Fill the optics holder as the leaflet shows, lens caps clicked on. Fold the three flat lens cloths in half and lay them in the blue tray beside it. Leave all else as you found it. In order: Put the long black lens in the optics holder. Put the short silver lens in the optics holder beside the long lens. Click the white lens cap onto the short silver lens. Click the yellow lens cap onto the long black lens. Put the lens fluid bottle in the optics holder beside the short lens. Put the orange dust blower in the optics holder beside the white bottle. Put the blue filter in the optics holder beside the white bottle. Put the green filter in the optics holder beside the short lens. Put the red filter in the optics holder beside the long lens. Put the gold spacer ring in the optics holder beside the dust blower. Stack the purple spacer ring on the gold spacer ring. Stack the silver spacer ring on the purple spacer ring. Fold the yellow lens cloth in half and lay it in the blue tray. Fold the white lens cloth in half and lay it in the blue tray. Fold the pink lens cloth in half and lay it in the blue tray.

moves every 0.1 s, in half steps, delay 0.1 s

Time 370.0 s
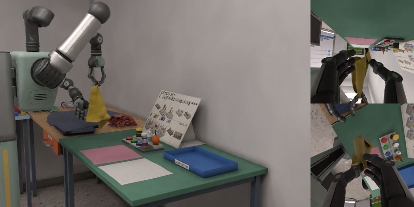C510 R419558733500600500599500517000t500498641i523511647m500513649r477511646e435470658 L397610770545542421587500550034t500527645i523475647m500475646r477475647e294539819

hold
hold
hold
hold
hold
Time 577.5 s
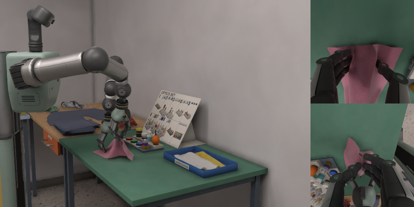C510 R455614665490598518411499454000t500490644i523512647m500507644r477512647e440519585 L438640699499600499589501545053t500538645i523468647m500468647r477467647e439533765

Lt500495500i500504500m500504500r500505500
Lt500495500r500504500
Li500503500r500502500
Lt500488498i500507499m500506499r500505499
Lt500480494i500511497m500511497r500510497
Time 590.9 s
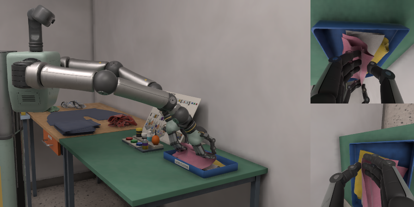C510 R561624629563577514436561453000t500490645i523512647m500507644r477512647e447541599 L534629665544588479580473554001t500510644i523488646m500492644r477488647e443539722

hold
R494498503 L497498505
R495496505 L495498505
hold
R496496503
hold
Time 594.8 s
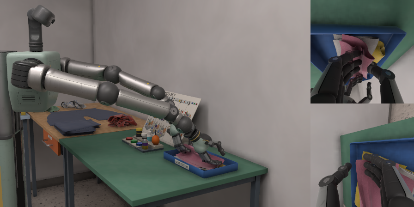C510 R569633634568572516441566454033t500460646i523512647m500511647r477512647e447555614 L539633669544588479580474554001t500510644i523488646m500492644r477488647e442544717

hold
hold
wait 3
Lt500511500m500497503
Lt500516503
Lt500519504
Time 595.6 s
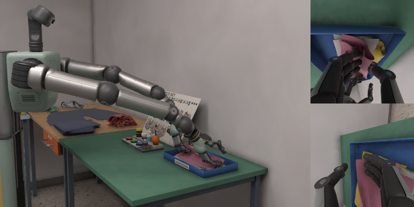C510 R569633634568572516441566454039t500454645i523512647m500511647r477512647e447555614 L539633669544588479580474554009t500517645i523488646m500491646r477488647e442544717

Lt500519503
Lt500520502
Lt500520500
Lt500520499
Lt500520498
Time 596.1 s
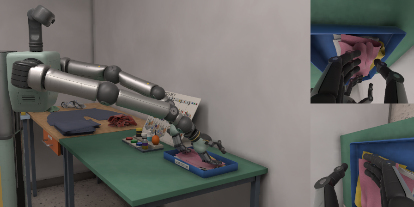C510 R569633634568572516441566454039t500454645i523512647m500511647r477512647e447555614 L539633669544588479580474554038t500545648i523488646m500489646r477488647e442544717

Lt500519497
Lt500515497
Lt500511498
Lt500508499
R492494501 L494496503t500506499
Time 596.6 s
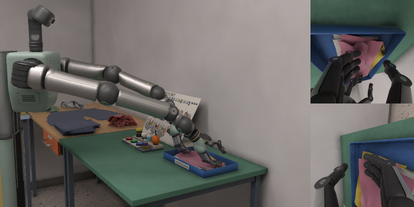C510 R569633634568572516441566454039t500454645i523512647m500511647r477512647e447555614 L539633669544588479580474554059t500566645i523488646m500489646r477488647e442544717

R490488502 L494490501
R490480500 L492482501
R489474498498500500500 L492476503
R490474500498500502500 L490476504500498500500
R490472500 L490476502502498500500
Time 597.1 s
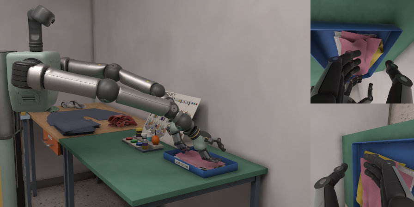C510 R568628634568572515440566454039t500454645i523512647m500511647r477512647e447550610 L538629669544587479579473555062t500569645i523488646m500489646r477488647e443541720

R490472500 L490474502
R489470498 L490472502502500500500
R487470496498500502500 L490470502
R486466498 L488470502502500500500
R483466497501500504500 L484470503
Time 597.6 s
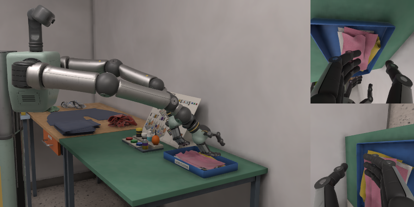C510 R566621633567573514439565453039t500454645i523512647m500511647r477512647e447543603 L536622669544588481579472554062t500569645i523488646m500489646r477488647e443535722

R479466494501500506500 L480466499502500502500
R476464490499500506500 L474464500505498503500
R472462489499498506500 L469462499e498466500
R467462485499498508500 L467462500504500501500
R463460484499500508500 L464460500505500503500
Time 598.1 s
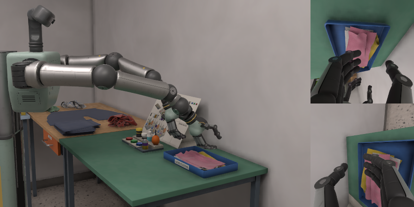C510 R561613630563576515436561453039t500454645i523512647m500511647r477512647e446536597 L531614668543589484579471554062t500569645i523488646m500489646r477488647e443527725

R461458484502500510500e490462475 L462458501505498503500
R460458482502498510500 L460456501505498503500
R461460484500498510500 L459458499505500505500
R474474490 L474474500
R489488498
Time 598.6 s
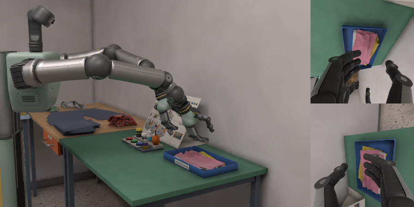C510 R551602625556581515432556453039t500454645i523512647m500511647r477512647e442524586 L521602667541591488580471553062t500569645i523488646m500489646r477488647e442516728

hold
hold
hold
hold
L496496501
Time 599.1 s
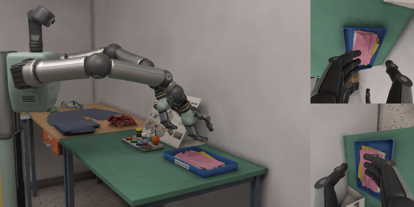C510 R551603625556581515432556453039t500454645i523512647m500511647r477512647e442524586 L521603667540591488580472553062t500569645i523488646m500489646r477488647e442516728

R496496503 L498496500
hold
hold
hold
R479486497499500504500t500515500i500516500m500517500r500516500 L478488500500500502500t500486502i500483501m500482501r500483501
R462476492499500508500t500511500i500520500m500522500r500520500 L459478497503500504500t500472500i500475500m500474500r500475500
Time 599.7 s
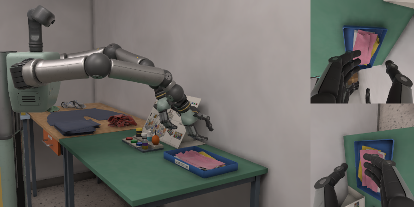C510 R551603625556582515432555453039t500454645i523512647m500511647r477512647e441523585 L521603667540591488580472553062t500569645i523488646m500489647r477488647e441515729

R454470492499500508500t500505500i500521500m500522500r500521500 L451472496503500504500t500478500i500478500m500478500
R452472490500500510500t500496500i500517500m500517500r500517500 L449472497503498504500t500490499i500479499m500478499r500478499
R456474493500498510500t500491500i500514500m500514500r500514500 L449476501503498506500t500502499i500483499m500482499r500482499
R456478493500498510500t500489500i500513500m500513500r500513500 L452478502503500506500t500508500i500484500m500484500r500484500
R454480494499500508500t500488500i500512500m500512500r500512500 L452480504503500506500t500511500i500486500m500487500r500487500
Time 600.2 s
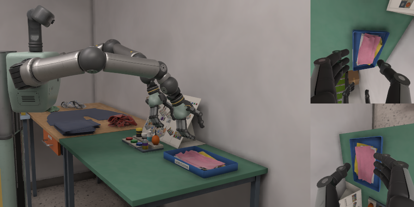C510 R539596622548586515427549452065t500458645i523540647m500540647r477540647e437517578 L508596666537593491580474553077t500549645i523455646m500454647r477454647e440509732

R455478496499500508500t500488500i500512500m500512500r500512500 L450480505501500506500t500512500i500488500m500488500r500488500
R455482496499500508500t500488499i500512499m500511499r500512499 L448482505501500506500t500512500i500488500m500488500r500488500e493480509
R453484498499500508500t500488499i500512499m500511499r500512499 L446486507503500506500t500513500i500489500m500488500r500488500
R451490498500500510500t500487500i500512500m500511500r500512500 L446490507503500506500t500512500i500489500m500489500r500489500
R453492500500498510500t500489500i500511500m500512500r500511500 L446494507501500506500t500512499i500491500m500489499r500491499
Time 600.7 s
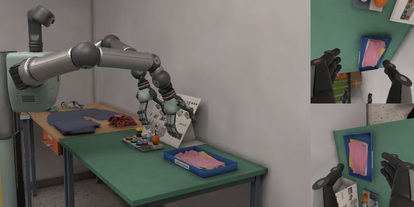C510 R527592620542590515424543452099t500441645i523559647m500558647r477559647e432513572 L495592667532594493582476552114t500566646i523435647m500435647r477434647e438503736

R453496500499498508500t500490500i500510500m500511500r500510500 L445496509501500506500i500493500r500494500
R452496502497500509500t500490500i500509500m500510500r500508500 L445498509501500506500m500497500r500496500
R449496501497500509500r500506500e488488490 L443498512501500508500
R449496501499500508500t500494500i500503500e488488490 L444498516503500508500
R447498501499500508500 L440498518503500506500
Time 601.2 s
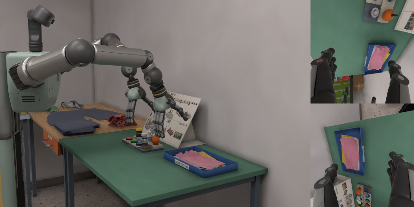C510 R514591619535593514421537451126t500426645i523574647m500574647r477573647e427510567 L480591669527596494583480552126t500576645i523426647m500426647r477426647e437501741

R447498501497500509500t500499500 L440500518501500506500e491480516
R448498503497500509500 L443500522501500506500e484470515
R450498503499500508500 L442498526501500506500e487478518
R448498503497500509500 L438498527501500508500e492490524
R448498505497500507500 L440498527501500508500
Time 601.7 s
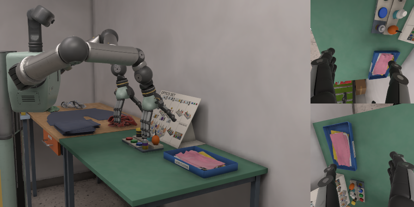C510 R500591619528595512418530451126t500425645i523574646m500574647r477574647e423509563 L464591675522597495584483552126t500576645i523426647m500426647r477426647e434496747

R446498503497500507500 L439500533501500508500
R446498503499498508500 L437500535501500506500
R444498504497498509500 L439498533501500506500
R444498506497500509500 L437498535503500508500
R444498506497500509500 L435500537503500508500
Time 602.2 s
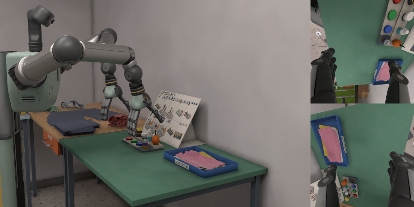C510 R486591619521597510417523449126t500425645i523574646m500574647r477574647e419509559 L448591683516599496585488552126t500576645i523426647m500426647r477426647e431495756

R442498506497500507500 L434500540501500506500e488494535
R442498506497500507500 L434500542501500506500e486494537
R441496508497500509500e487482498 L432498544501500508500e484498539
R441498508497500509500e486474500 L432498544501500508500e484500539
R446498507497498507500e490482500 L436498543501500508500e484500537
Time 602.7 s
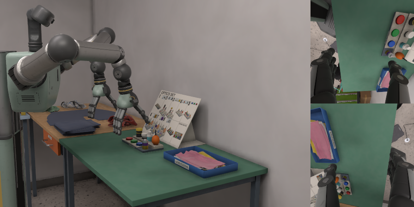C510 R470591620515599508415517449126t500425645i523574646m500574647r477574647e415505557 L430591694510599498585492552126t500576645i523426647m500426647r477426647e427493765

R464498504e496492499 L460500527e490500524
R486498502 L485500509
L498500500
hold
hold
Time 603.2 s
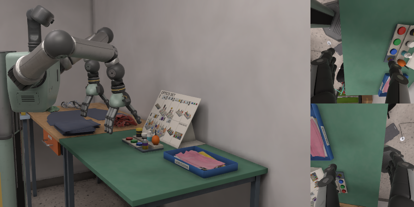C510 R464591621512599507415514449126t500425645i523574646m500574647r477574647e414504556 L423591698508600498586494552126t500576645i523426647m500426647r477426647e426493768

hold
R496498503
R498500502 L498500500
hold
hold
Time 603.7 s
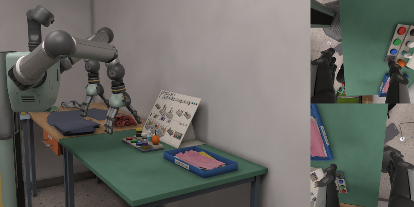C510 R464591621512599507415514449126t500425645i523574646m500574647r477574647e414505556 L423591698507600498586494552126t500576645i523426647m500426647r477426647e426493768

hold
hold
hold
hold
hold
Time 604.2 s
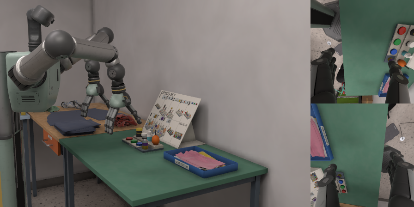C510 R464591621512599507415514449126t500425645i523574646m500574647r477574647e414505556 L423591698507600498586494552126t500576645i523426647m500426647r477426647e426493768

hold
hold
hold
hold
hold
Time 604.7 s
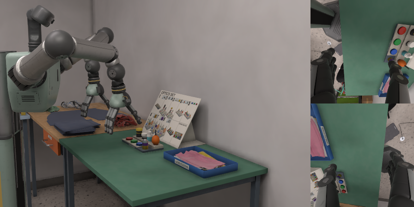C510 R465591621512599507415514449126t500425645i523574646m500574647r477574647e414505556 L423591698507600498586494552126t500576645i523426647m500426647r477426647e426493768

done
